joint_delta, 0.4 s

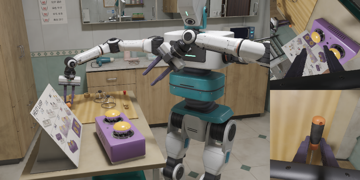R joints 89 81 -106 64 -91 69 -69, 408 -695 79, 7 -17 -98, 80 -58 16, 31. L joints 99 39 -80 126 -89 55 -79, 383 -48 325, 22 -68 -70, -6 71 -70, 50. Torso joints 389. Base. Camera 1253 657 625, -70 -64 -30, -67 74 -4

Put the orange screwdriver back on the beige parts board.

R429455490380537429471470 L500500500500500500499500 B500500500
